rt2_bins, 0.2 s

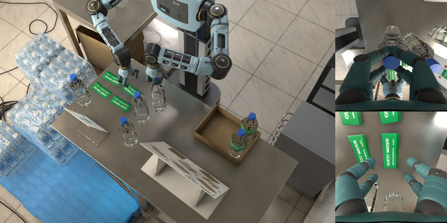R 444 -68 121, 0 0 -100, -100 5 0, 55, tips 18 -36 131, 19 36 131, -19 36 131, -19 -36 131. L 440 135 291, 0 1 -100, 100 -1 0, 0, tips 20 3 129, 19 -6 130, -19 -8 129, -19 9 129. Base. Camera 1164 836 1840, -35 -31 -88, -59 80 -5

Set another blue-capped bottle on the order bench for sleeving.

0 128 128 128 128 128 128 128 128 128 128 128 128 128 128 128 128 128 128 128 104 110 126 128 128 128 255 128 128 128 128 128 128 128 128 128 128 128 128 128 128 128
